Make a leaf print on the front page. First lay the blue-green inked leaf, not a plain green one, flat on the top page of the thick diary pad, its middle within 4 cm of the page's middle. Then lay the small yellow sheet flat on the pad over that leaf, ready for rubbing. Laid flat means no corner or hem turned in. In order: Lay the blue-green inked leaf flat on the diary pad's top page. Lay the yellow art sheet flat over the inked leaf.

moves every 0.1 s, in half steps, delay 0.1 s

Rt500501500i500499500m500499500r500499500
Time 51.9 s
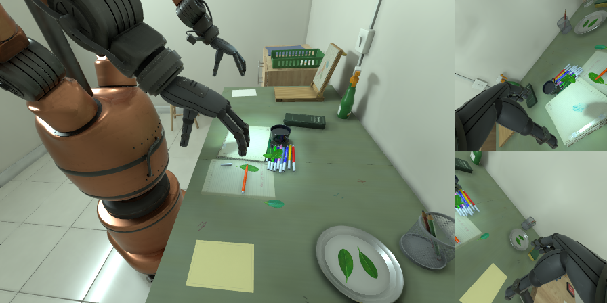C538 R490548320499600499599500486081t513490603i518589604m503590605r489590602e403460340 L497556436499600500401499513081t513510603i518411604m503411605r489410602e429457475

R505508504t500512501i500488501m500488500r500488500 L501500509
R512520509t500512501i500486501 L502500522
R524538516500502500500t500514500i500487500m500488500r500489500 L505500539
R536558525t500512500i500489500m500488500r500489500 L508498556
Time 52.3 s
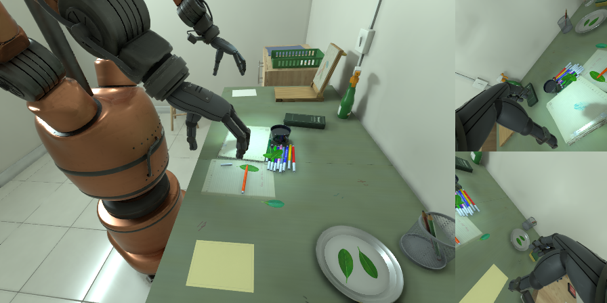C538 R492553322499600499599501486061t513502604i518575605m503578605r489578602e408462340 L498556440499600500401499513081t513510603i518411604m503411605r489410602e428457477

R546574531500502500500t500513500i500488500m500488500r500488500 L509498567
R551584535502504499500t500506500i500495500m500488500r500488500 L509500569
R554588536502504499500t500505500i500495500m500495500r500495500 L510500568
R552590537500504500500t500503500i500497500m500496500r500496500 L510500568
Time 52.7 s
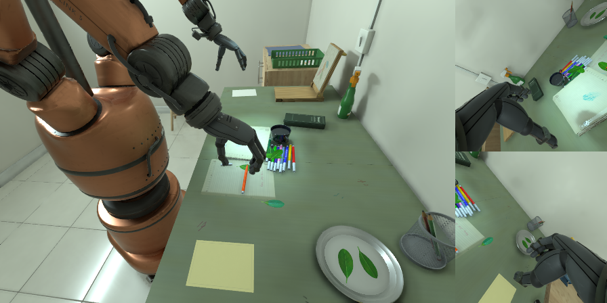C538 R503571329499600500599501484039t513513604i518565605m503564605r490565602e425471343 L500556455499600500401499513081t513510603i518411604m503411605r489410602e425457482

R552588537t500503500 L509498569
R554586536499504498500t500504499i500497499m500497499 L509498569
R554588536t501514497i500491498m500495498 L509498558502500499500
R552588537502504499500t500505500i500497500m500498500 L507500543
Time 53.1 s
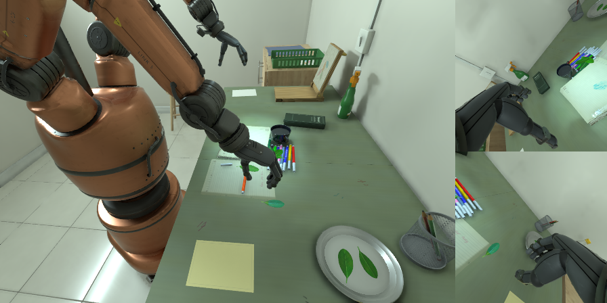C538 R516590337499600499598500482027t513520604i518559604m503560604r490563602e443486350 L502556469499600500401499513081t513510603i518411604m503411605r489410602e423457487

R550584533502504499500t500497501i500503501m500502501 L504500526
R545576529500504500500 L502498511
R536562525
R525542518
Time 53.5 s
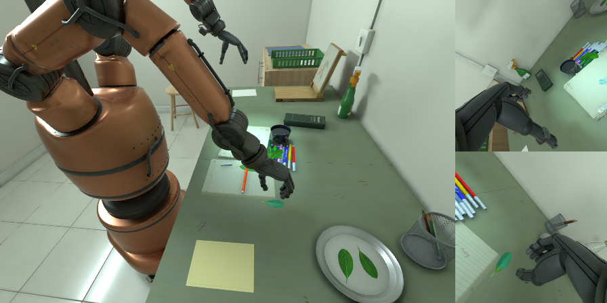C538 R526607344499600500598501479032t513518604i518562605m503562605r490563602e453502356 L503556473499600501401499513081t513510603i518411604m503411605r489410602e423458490

R512524509
R505508504
hold
hold
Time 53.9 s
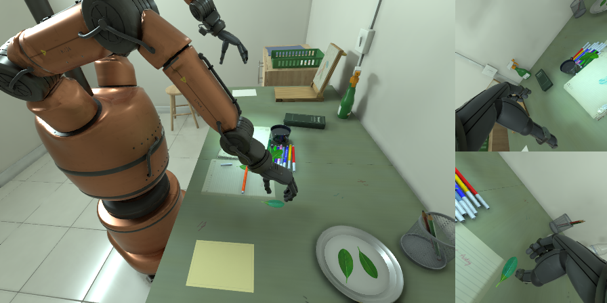C538 R528610345500600500598500479032t513517604i518562605m503562605r490563602e455506358 L503556472499600501401499513081t513510603i518411604m503411605r489410602e423458490

hold
hold
R499498498
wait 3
R499512498
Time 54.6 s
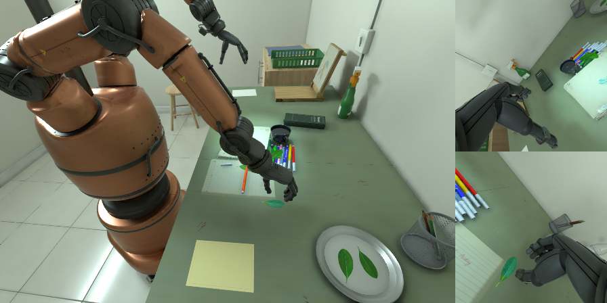C538 R528610345500600500598500479032t513517604i518562605m503562605r490563602e455505358 L503556472499600501401499513081t513510603i518411604m503411605r489410602e423458489

R499528494499502498500
R499544491
R499554491
R499546494
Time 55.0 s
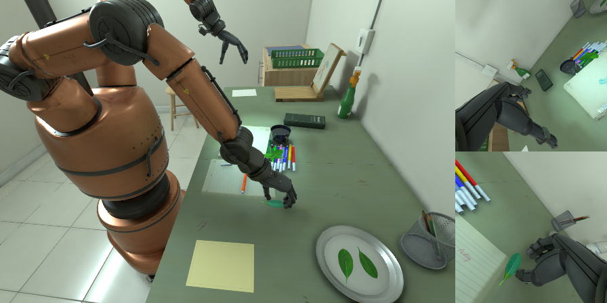C538 R528617344500600499598500478032t513517604i518562605m503562605r490563602e456510357 L503556472499600501401499513081t513510603i518411604m503411605r489410602e423458489

R498534497502502499500
R499526498
R496534500
L503502498500500500500
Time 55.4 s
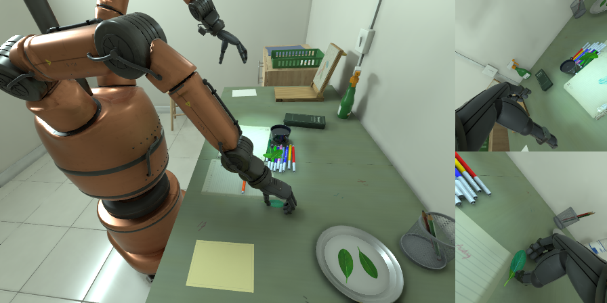C538 R528621343501600500597499477034t512514604i518562605m503561605r490563602e456517356 L502556473499600501401499513081t513510603i518411604m503411605r489410602e423458489

Rt500503500
hold
Rt500504501m500502501
Rt500503500i500499500m500501500r500495500
R494522501t501507500i500497500m500499500r500494500
R494512501
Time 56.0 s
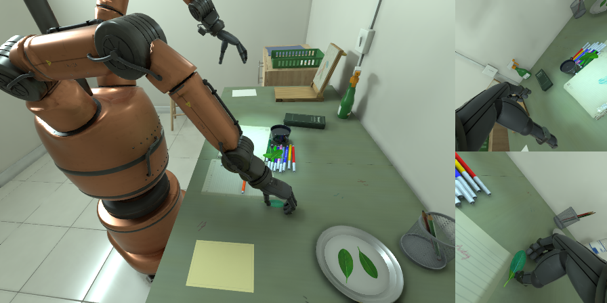C538 R528621343501600500597499477034t512514604i518561605m503561605r490560602e456516356 L502556473499600500401499513081t513510603i518411604m503411605r489410602e423458489

R494500501r500497500
R494490501i500496499m500499500r500498500
R498486501t500499500i500499500r500497500
R500486500t499497500i500503500m500502500r500506500
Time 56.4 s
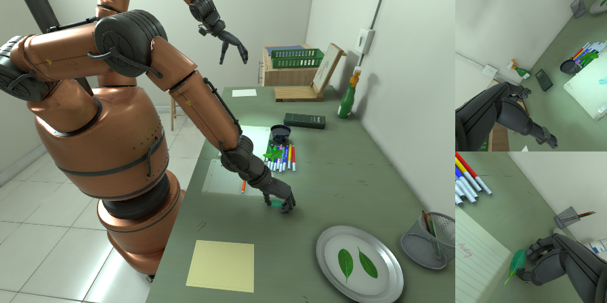C538 R527621343500600500597500478027t513520604i518559605m503560605r490556602e456515356 L503556472499600501401499513081t513510603i518411604m503411605r489410602e423458489

R498492504r500506500
R494498506t500498500i500503500r500506500
R492500507
R494502506
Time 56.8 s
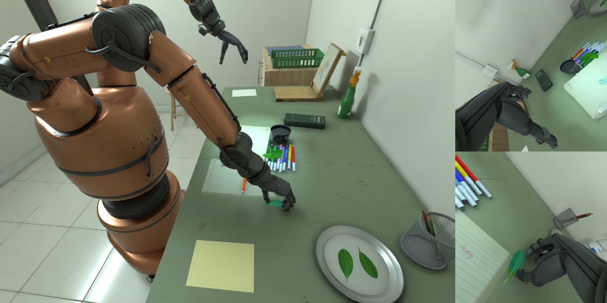C538 R527619344500600500597500477032t513517604i518562605m503562605r490561602e456512357 L502556472499600501401499513081t513510603i518411604m503411605r489410602e423458489

R498506504
R498510501
R500514500
R500514500
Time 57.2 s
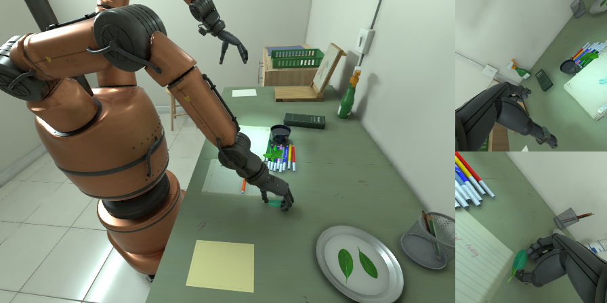C538 R526621345500600500597500478033t513517604i518562605m503562605r489562602e456514357 L502556472499600501401499513081t513510603i518411604m503411605r489410602e423458489

R500508500
hold
hold
Rt500505500i500496500m500496500r500494500
hold
